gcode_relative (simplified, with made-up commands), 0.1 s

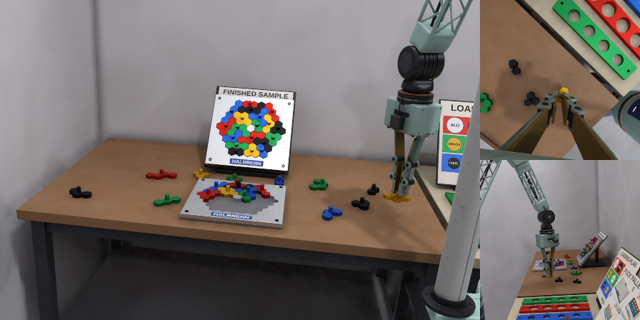R 510 196 95, 0 -1 -100, -83 -56 1, 11. Base. Camera -824 518 609, 94 9 -34, 11 -99 5

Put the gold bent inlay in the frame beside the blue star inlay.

G91 G1 X1.6 Y27.0 Z0.2 A0.0 B-0.4 C6.6 S0.2
